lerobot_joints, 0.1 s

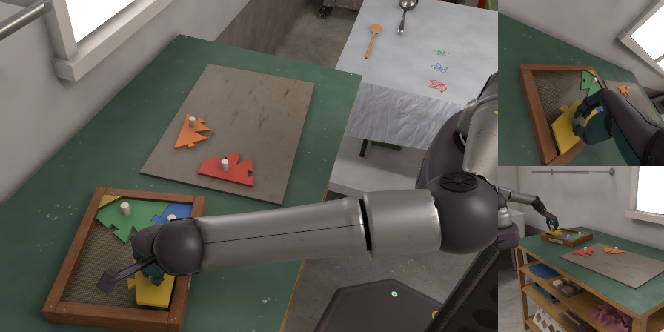R joints -86 87 -70 56 40 58 71, 486 496 910, 0 0 -100, 91 -41 1, 11, tips 15 33 124, 24 57 125, 6 60 125, -10 43 56, -22 42 51. Torso joints 773. Base. Camera 133 796 1610, 36 -63 -69, -84 -53 5
{"j1.pos": -85.6, "j2.pos": 86.8, "j3.pos": -69.9, "j4.pos": 56.3, "j5.pos": 39.5, "j6.pos": 57.9, "j7.pos": 70.8, "grip.pos": 11, "thumb_x.pos": 14.8, "thumb_y.pos": 32.8, "thumb_z.pos": 124.3, "index_x.pos": 23.5, "index_y.pos": 57.2, "index_z.pos": 124.9, "middle_x.pos": 5.8, "middle_y.pos": 59.7, "middle_z.pos": 125.0, "ring_x.pos": -10.2, "ring_y.pos": 43.2, "ring_z.pos": 56.3, "little_x.pos": -21.7, "little_y.pos": 42.2, "little_z.pos": 51.4, "t1.pos": 772.9, "forward.pos": 0.0, "left.pos": 0.0, "turn_left.pos": 0.0}

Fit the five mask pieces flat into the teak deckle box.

{"j1.pos": -84.1, "j2.pos": 88.2, "j3.pos": -70.5, "j4.pos": 52.2, "j5.pos": 38.1, "j6.pos": 61.6, "j7.pos": 72.0, "grip.pos": 0, "thumb_x.pos": 15.8, "thumb_y.pos": 40.8, "thumb_z.pos": 122.3, "index_x.pos": 22.6, "index_y.pos": 54.2, "index_z.pos": 123.9, "middle_x.pos": 5.7, "middle_y.pos": 55.5, "middle_z.pos": 123.2, "ring_x.pos": -10.7, "ring_y.pos": 42.8, "ring_z.pos": 56.4, "little_x.pos": -21.3, "little_y.pos": 42.2, "little_z.pos": 51.4, "t1.pos": 772.9, "forward.pos": 0.0, "left.pos": -0.1, "turn_left.pos": 0.0}
